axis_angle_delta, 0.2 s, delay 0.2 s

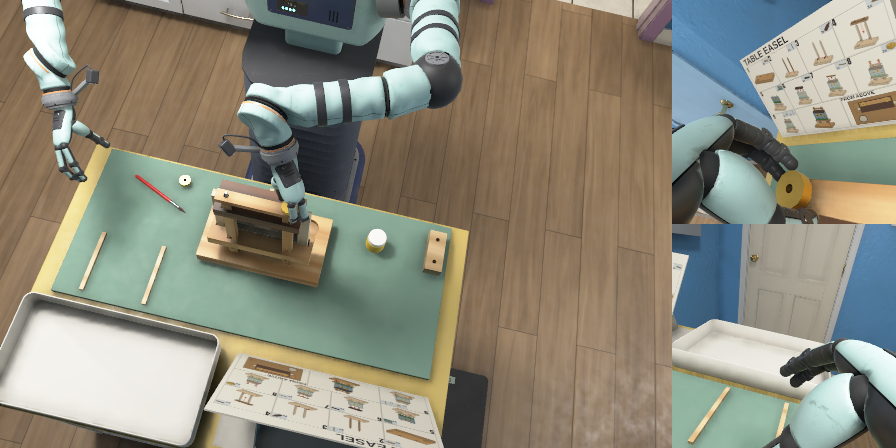R 494 -353 220, 19 59 -79, 98 -15 13, 79, tips 13 -7 104, 20 85 105, 5 85 105. L 542 63 320, 0 0 -100, -71 -71 0, 33, tips 12 -16 104, 20 -62 105, 5 -62 105. Base. Camera 999 161 1312, -41 -1 -91, -21 97 9

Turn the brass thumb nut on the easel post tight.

right position: 0.0 0.1 0.1; rotation: -0.92 -0.27 0.27 0.1; gripper: 8.0; thumb: 0.0 0.0 0.0; index: 0.0 0.0 0.0; middle: 0.0 0.1 0.0
left position: -0.1 0.0 0.1; rotation: 0.00 0.02 -1.00 20.8; gripper: 0.8; thumb: 0.0 -0.8 0.0; index: 0.0 0.8 0.0; middle: 0.0 0.4 0.0
base: 0.0 0.0 0.0
